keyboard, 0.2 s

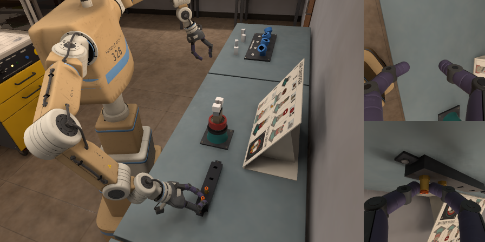R 10 742 481, 72 65 25, -32 -1 95, 9, tips 0 -13 146, 0 13 146. L 76 600 1220, 40 91 -4, 84 -39 -38, 40, tips 0 28 146, 0 -28 147. Base. Camera 780, -5 64 77, 100 7 0

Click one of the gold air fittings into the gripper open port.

R> r4 x9 thumb 0 1 0 index 0 -1 0
